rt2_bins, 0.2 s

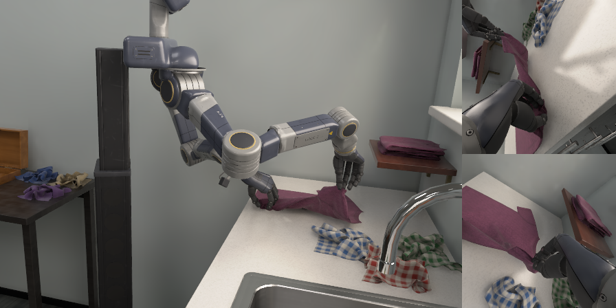R 550 -320 1054, 0 0 -100, 72 70 0, 0, tips 15 43 124, 22 51 126, 7 50 126, -13 47 122, -28 49 109. L 375 -139 927, 28 32 -90, -83 55 -7, 20, tips 15 -30 124, 20 -65 126, 4 -64 125, -13 -63 121, -28 -66 109. Base. Camera -73 -1368 1442, 25 93 -25, 97 -24 5

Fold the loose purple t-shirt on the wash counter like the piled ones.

0 128 128 128 128 128 128 255 128 128 128 128 128 128 128 128 128 128 128 128 128 128 128 127 128 129 128 128 128 224 128 126 128 128 128 128 128 130 128 128 130 128 128 131 128 128 128 128
